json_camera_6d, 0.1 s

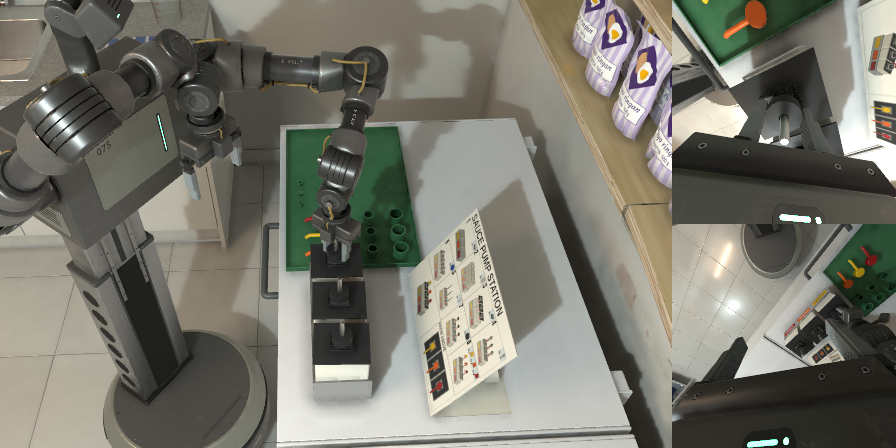R -237 -96 1295, 0 67 74, 58 -60 55, 110. L 1 67 1612, 0 67 74, 82 42 -39, 45. Base. Camera 1434, 0 -67 -74
{"right": {"position": [-0.237, -0.096, 1.295], "rotation": [-0.818, -0.426, 0.387, 0.576, -0.603, 0.552], "gripper": 0.110}, "left": {"position": [0.001, 0.067, 1.612], "rotation": [0.576, -0.606, 0.549, 0.818, 0.423, -0.390], "gripper": 0.045}, "base": [0.000, 0.000, 0.000]}

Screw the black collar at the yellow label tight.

{"right": {"position": [-0.237, -0.096, 1.295], "rotation": [-0.818, -0.426, 0.388, 0.576, -0.603, 0.552], "gripper": 0.110}, "left": {"position": [0.000, 0.067, 1.612], "rotation": [0.892, -0.334, 0.303, 0.451, 0.657, -0.604], "gripper": 0.039}, "base": [0.000, 0.000, 0.000]}
